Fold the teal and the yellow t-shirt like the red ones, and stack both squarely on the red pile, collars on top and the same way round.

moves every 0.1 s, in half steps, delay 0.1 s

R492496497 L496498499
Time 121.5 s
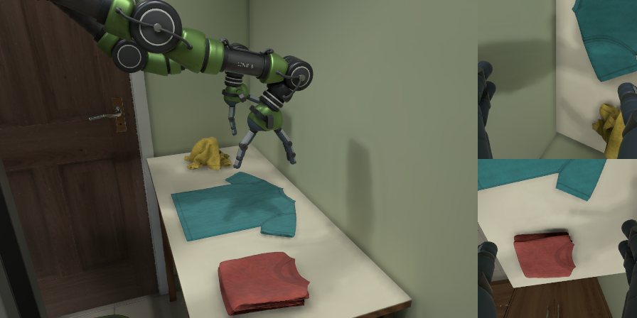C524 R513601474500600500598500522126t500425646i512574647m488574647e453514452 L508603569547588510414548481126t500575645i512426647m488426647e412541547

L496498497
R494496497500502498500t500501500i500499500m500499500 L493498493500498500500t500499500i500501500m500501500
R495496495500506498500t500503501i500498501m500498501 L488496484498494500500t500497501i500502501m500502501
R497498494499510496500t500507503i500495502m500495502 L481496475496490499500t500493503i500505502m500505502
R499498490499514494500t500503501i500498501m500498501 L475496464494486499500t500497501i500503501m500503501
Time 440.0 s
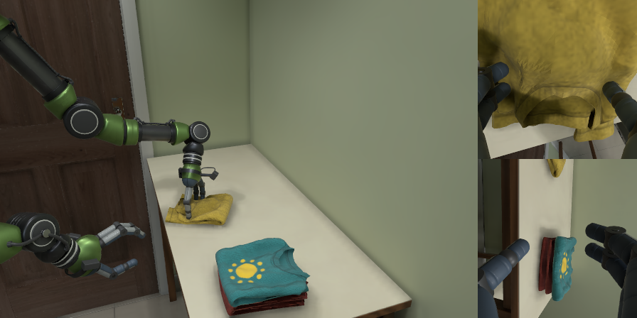C524 R434636429571531563523405520059t500461645i512537647m488537647e356575327 L459659516500600500478500402099t500558646i512442647m488442647e390575496

L509500491500538500500
L507502491500538500500m500501500
L507500491500536500500i500501500
L505500491500532500500
L503500492500524500500
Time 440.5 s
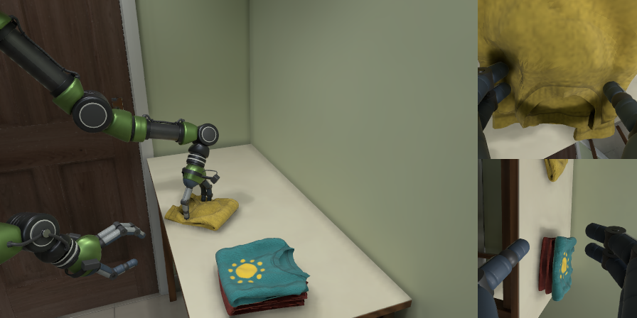C524 R434636429571531563523405520059t500461645i512537647m488537647e356575327 L461659514500600500452500412099t500558646i512442647m488443647e396571497

L501502494500518500500
Li500501499
hold
hold
Li500501500
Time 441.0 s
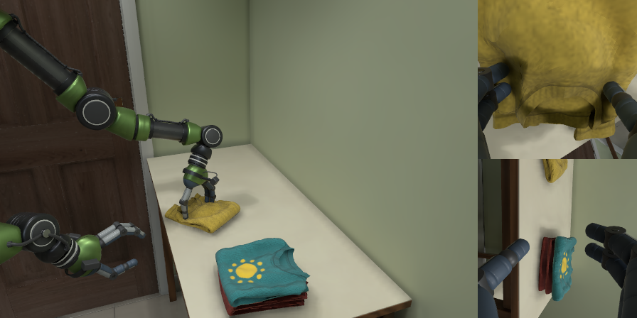C524 R434636429571531563523405520059t500461645i512537647m488537647e356575327 L462659513500600500441500419099t500558646i512443646m488443647e399569496

hold
Li500501501
hold
L498500498500502500500m500500499
Li500500501
L500502498500506500500m500499500
L500502498500508500500t500501499
L501500496500514500500
L501500494500516500500i500501500
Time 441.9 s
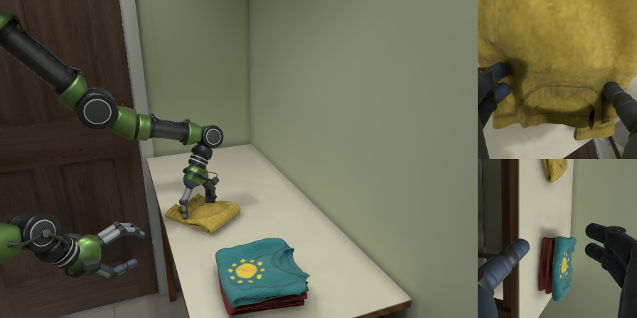C524 R434636429571531563523405520059t500461645i512537647m488537647e356575327 L462659513500600500439500421100t500559645i512442647m488442646e400569496

L503502492500522500500
L505502493500524500500
L505500491500530500500t500500501m500501501
L506500489500532500500
L506500487498536500500
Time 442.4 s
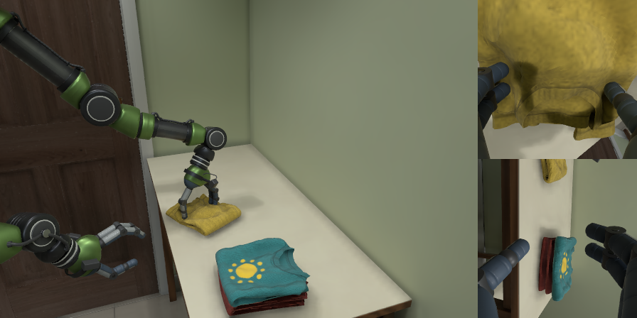C524 R434636429571531563523405520059t500461645i512537647m488537647e356575327 L463659512500600500427500432100t500559645i512442647m488442646e403566496

L506500489500538500500
L504500486500538500500
L504500486500538500500
L504500484500538502500i500501500
L504500484500538502500
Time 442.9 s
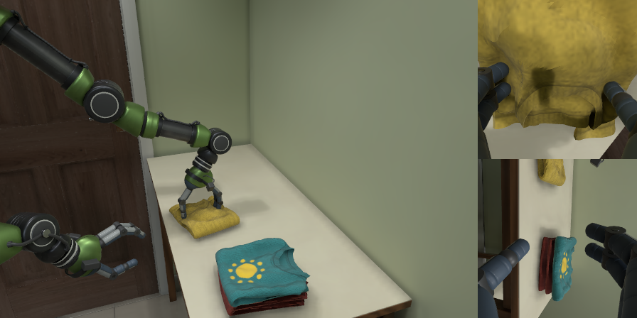C524 R434636429571531563523405520059t500461645i512537647m488537647e356575327 L465659509500600500411500454100t500559646i512442647m488443647e407563494

L502500484500540500500t500499500m500500499
L502500484500540500500
L500500482500540500500
L502500482500538500500
L500500482500538500500
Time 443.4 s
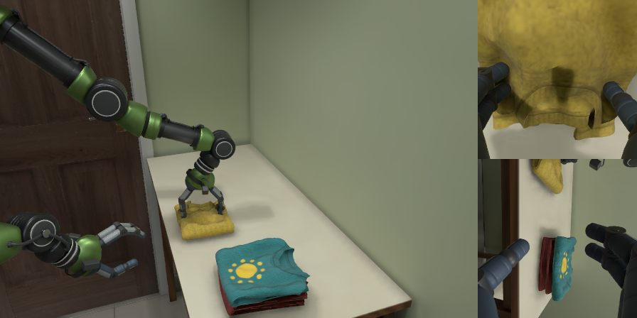C524 R434636429571531563523405520059t500461645i512537647m488537647e356575327 L466659506499600500402499482099t500558645i512443647m488443646e410562490

L502500482500538500500
L502500482500538500500
L502500482500538500500
L501500480500538498500m500500501
L501502480500540498500
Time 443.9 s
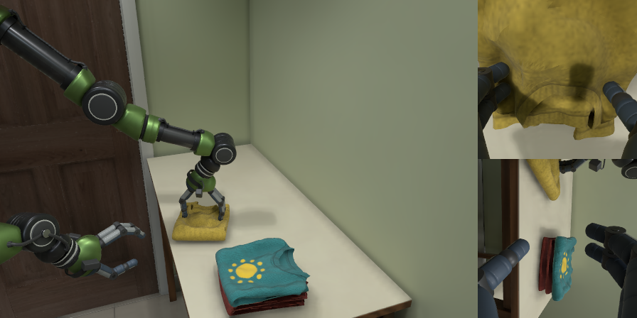C524 R434636429571531563523405520059t500461645i512537647m488537647e356575327 L467659502499600500401499510099t500558645i512443647m488443646e410563486

L501502478500540500500
L501500478500538500500
L501500476500538500500i500500499
L499502476500538500500
L500502474502538500500t500501500i500499500
